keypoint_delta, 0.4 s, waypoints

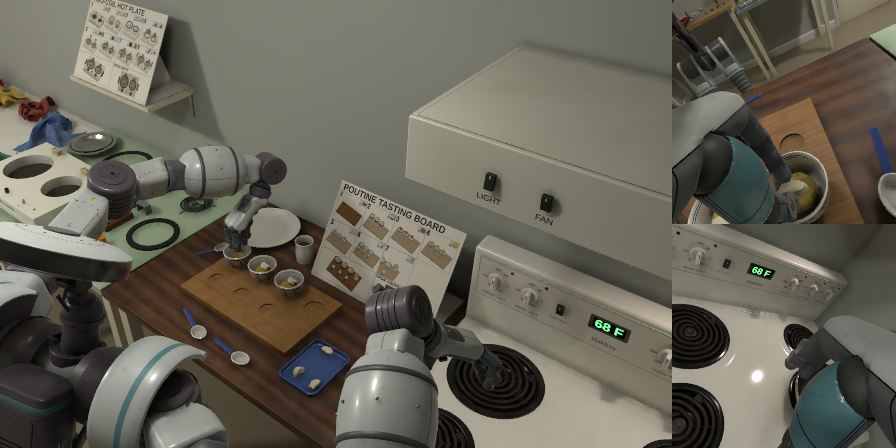R 200 921 784, 0 100 -1, 97 0 25, 119, tips 21 -14 152, 30 130 154, 6 130 155. L -296 1153 1518, -7 99 11, 54 -5 84, 2, tips 21 -42 152, 24 -75 154, 9 -54 86. Camera 1248, 0 58 81, 100 1 0

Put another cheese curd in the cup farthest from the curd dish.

R500500500t500500500 L500517499498499499504499506t500499500i500500499m500500500
